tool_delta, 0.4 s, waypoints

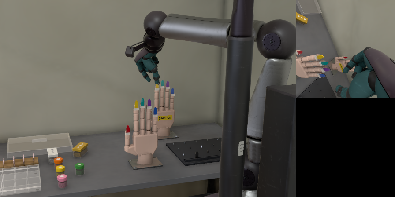R 16 289 1291, 34 91 26, -60 0 80, 17, tips 15 24 125, 15 70 126, 6 43 74, -10 40 66, -22 39 59. Camera 616, 0 27 96, 100 -1 0

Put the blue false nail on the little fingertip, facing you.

R501499500500500499500t500500500i500500500m500500500r500500500l500500500
